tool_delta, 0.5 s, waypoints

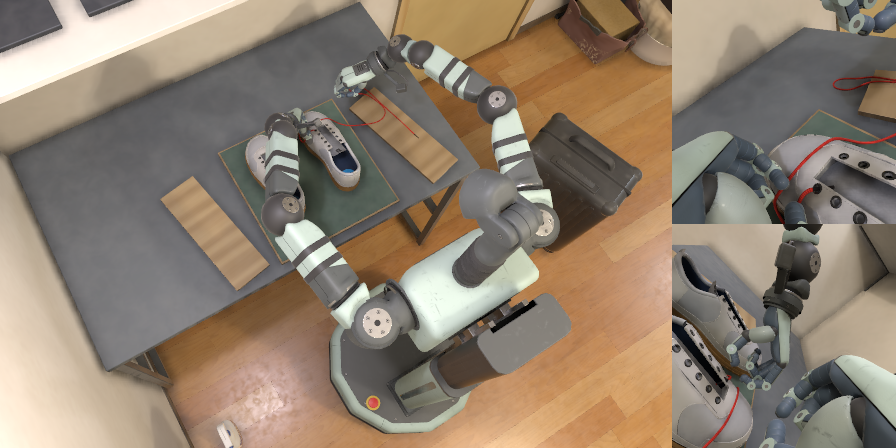R 106 1343 865, -28 95 -12, -92 -30 -25, 0, tips 15 31 90, 16 48 92, 6 36 63, -8 34 56. L 12 1415 797, 49 87 -6, 22 -19 -96, 6, tips 14 -26 90, 15 -53 91, 5 -36 63, -8 -33 55. Base. Camera 2260, 6 94 35, 100 -6 0

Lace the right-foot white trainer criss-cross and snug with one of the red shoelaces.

R500500500t500500500i500500500m500500500r500500499 L500500513501503497499t500500500i500500500m500500500r500500500 B500500500
